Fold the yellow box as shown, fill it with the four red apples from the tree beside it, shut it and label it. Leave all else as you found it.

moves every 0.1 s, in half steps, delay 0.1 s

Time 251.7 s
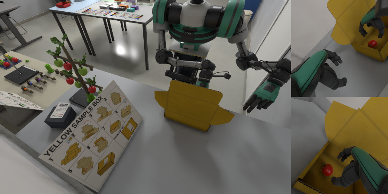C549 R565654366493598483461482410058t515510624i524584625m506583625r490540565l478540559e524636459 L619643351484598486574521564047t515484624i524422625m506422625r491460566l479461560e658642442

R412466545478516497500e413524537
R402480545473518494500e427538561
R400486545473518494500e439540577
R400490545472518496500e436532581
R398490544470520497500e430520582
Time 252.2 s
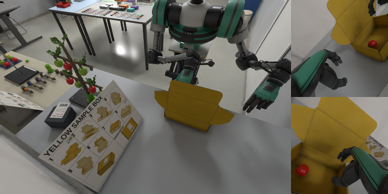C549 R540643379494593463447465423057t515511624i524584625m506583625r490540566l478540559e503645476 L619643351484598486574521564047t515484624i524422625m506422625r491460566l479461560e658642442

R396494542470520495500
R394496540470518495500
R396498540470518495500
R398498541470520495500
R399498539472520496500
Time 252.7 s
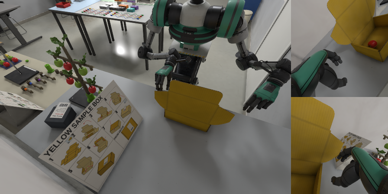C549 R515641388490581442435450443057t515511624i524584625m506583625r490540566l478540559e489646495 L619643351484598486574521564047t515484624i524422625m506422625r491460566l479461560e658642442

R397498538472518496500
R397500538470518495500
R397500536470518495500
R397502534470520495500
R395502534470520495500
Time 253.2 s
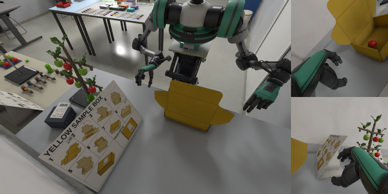C549 R487640398482563425424442469057t515511624i524584625m506583625r490540566l478540559e477640518 L619643351484598486574521564047t515484624i524422625m506422625r491460566l479461560e658642442

R396504532470518495500e478468547
R396502530470518495500e482472538
R396504530470520495500e489480529
R396506528470520495500
R397506526470520495500
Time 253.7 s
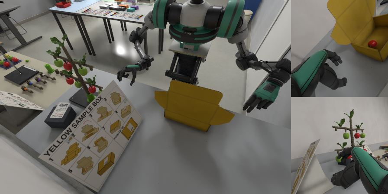C549 R459640406471542414419442499057t515511624i524584625m506583625r490540566l478540559e472632530 L619643351484598486574521564047t515484624i524422625m506422625r491460566l479461560e658642442

R397506522470520495500
R396506518470520495500
R395508510476516496500
R395510499482512497500
R418508495490508498500e490500474
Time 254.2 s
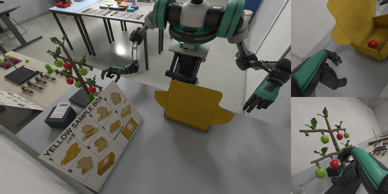C549 R430641412458521412419448527057t515511624i524584625m506583625r490540566l478540559e473633530 L619643351484598486574521564047t515484624i524422625m506422625r491460566l479461560e658642442

R460504498496504497500
hold
R502498500
hold
R491500478
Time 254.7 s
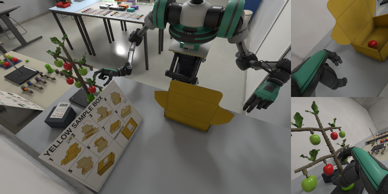C549 R419642411455517413419451532057t515511624i524584625m506583625r490540566l478540559e471633527 L619643351484598486574521564047t515484624i524422625m506422625r491460566l479461560e658642442

R473504443
R465508428
R470510436
R480506458
R493502483
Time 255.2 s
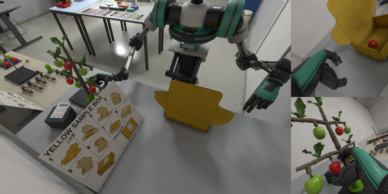C549 R412644398455517413419451532057t515511624i524584625m506583625r490540566l478540559e473637511 L619643351484598486574521564047t515484624i524422625m506422625r491460566l479461560e658642442

hold
Rm500501500
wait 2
Rt500503500i500497500m500497500
Rt500505500i500495500m500495500
Ri500495500
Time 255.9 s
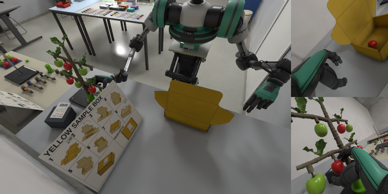C549 R411644397455517413419451532056t515511624i524583625m506582625r490540566l478540559e473637511 L619643351484598486574521564047t515484624i524422625m506422625r491460566l479461560e658642442

Rt500504500i500495500m500495500
Rt500504500i500495500m500495500
Rt500504500i499500500m500495500
R500500500t500504500m501500500
Rt500504500m500502500
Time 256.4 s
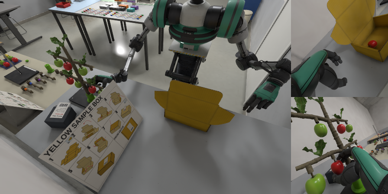C549 R411644397455517413419451532043t515518624i524577625m506574625r490540566l478540559e473637511 L619643351484598486574521564047t515484624i524422625m506422625r491460566l479461560e658642442

Rt500504500i500501500
Rt500504500
Rt500504500
Rt500504500
Rt500504500
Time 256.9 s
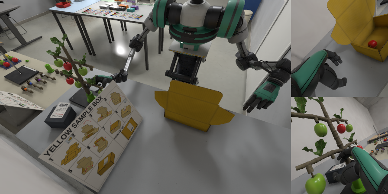C549 R411644397455517413419451532039t515523624i523579625m506576626r490540566l478540559e473637511 L619643351484598486574521564047t515484624i524422625m506422625r491460566l479461560e658642442

Rt500504500
Rt500504500
Rt500504500
Rt500503500
Rt500503500
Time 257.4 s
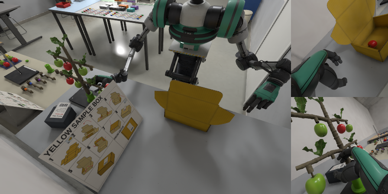C549 R411644397455517413419451532032t515530624i523579625m506576626r490540566l478540559e473637511 L619643351484598486574521564047t515484624i524422625m506422625r491460566l479461560e658642442

Rt500503500
hold
Rt499503500
Rt499503500
Rt500503500
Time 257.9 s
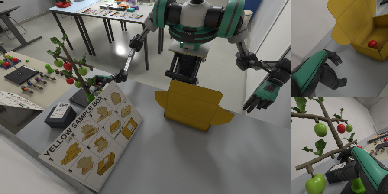C549 R411644397455517413419451532028t515534624i523579625m506576626r490540566l478540559e473637511 L619643351484598486574521564047t515484624i524422625m506422625r491460566l479461560e658642442

Rt500503500
Rt500503500
Rt500503500
Rt500503500
Rt500503500
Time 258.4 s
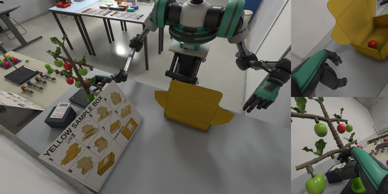C549 R411644397455517413419451532024t515538624i523579625m506576626r490540566l478540559e473637511 L619643351484598486574521564047t515484624i524422625m506422625r491460566l479461560e658642442

Rt500504500
Rt500502500m500499500
Rt501515494i500490499m500490498r500500498l500500499
Rt500502500i500498500m500497500r499500500l500499500
Ri500495500m500495500
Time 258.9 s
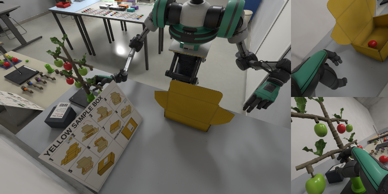C549 R411644397455517413419451532016t515544624i523577625m506574625r490540566l478540559e473637511 L619643351484598486574521564047t515484624i524422625m506422625r491460566l479461560e658642442

Ri500496501m500497501r500500501
Rt500497501i500495500m500495500
Ri500495500m500495500
Ri500494500m500495500
Rm500495500
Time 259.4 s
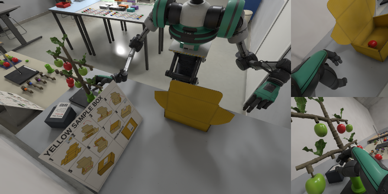C549 R411644397455517413419451532009t515543625i523569625m506566625r490540566l478539559e473637511 L619643351484598486574521564047t515484624i524422625m506422625r491460566l479461560e658642442

Ri500494500m500495500
Ri500494500m500495500
Ri500494500m500495500
Ri500494500m500495500
R500502500i500494500m500495500
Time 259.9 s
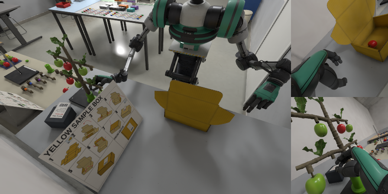C549 R411644397455517413419451532001t515543625i524560626m506559625r490540566l478539559e473637511 L619643351484598486574521564047t515484624i524422625m506422625r491460566l479461560e658642442

R500520500i500494500m500495500
R505534507i500493500m500495500
R522520542t501515494i498492497m500493496r500500499l501501499
R540496577t504531484i496485492m499486491r500500497l501501498e493484584
R562482581t504533483i496485492m499486491l501501497e494478590
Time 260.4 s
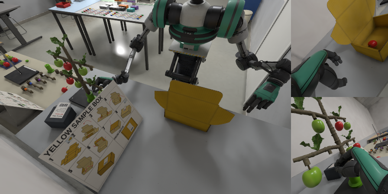C549 R413649400455518413419451532000t515543625i524552626m506552625r490540566l478539559e474638514 L619643351484598486574521564047t515484624i524422625m506422625r491460566l479461560e658642442

R579480561502498502500t504526487i497487494m499488494r500500497e503482573
R595480529512492504500t502515493i500491497m500493497r500500497l501500498e502482553
R605482501524484504500t501506497i501495498m501498499r500500497l500500498
R610486485532480505500t500498500i502499500m501501501r500500497l500500498
R609488479533480507500r500500497l500500498
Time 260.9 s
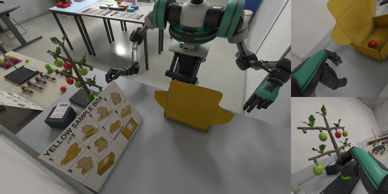C549 R439644412461528412418446519000t515547623i524553625m505551625r490540561l479540555e473632532 L619643351484598486574521564047t515484624i524422625m506422625r491460566l479461560e658642442

R607486475531480507500t500500499r500501498l500501498
R608488471532478505500l500501499e495504483
R609490467534478505500r499502500l500500501e496508473
R607490464534478505500r499501501
R607490464532478505500i499499499
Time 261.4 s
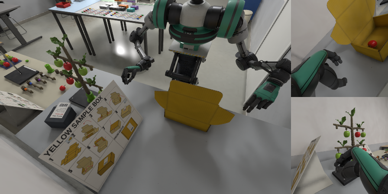C549 R465643405473550417420441490000t515544623i524553626m505552625r490541559l479541553e473633529 L619643351484598486574521564047t515484624i524422625m506422625r491460566l479461560e658642442

R607494462532478505500r500500501
R606494460532480505500i499498499
R606494458534480505500
R604496458534478505500t499502500
R604496456532478505500
